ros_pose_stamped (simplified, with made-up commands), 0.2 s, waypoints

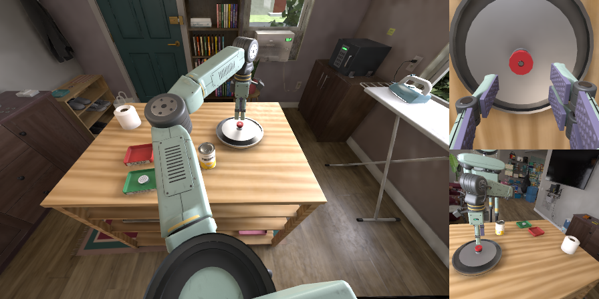R 814 -199 131, -1 0 -100, -96 28 0, 55. Base. Camera 234 -15 520, 67 -13 -73, -19 -98 0
pose: {position: {x: 0.8141, y: -0.1995, z: 0.1306}, orientation: {x: 0.601, y: -0.799, z: -0.001, w: 0.003}}
gripper: {position: 0.0549}
base: {forward: 0.0000, left: 0.0000, turn_left: 0.000}

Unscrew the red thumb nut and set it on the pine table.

pose: {position: {x: 0.8144, y: -0.2022, z: 0.1182}, orientation: {x: 0.482, y: -0.876, z: 0.001, w: 0.001}}
base: {forward: 0.0000, left: 0.0002, turn_left: 0.000}
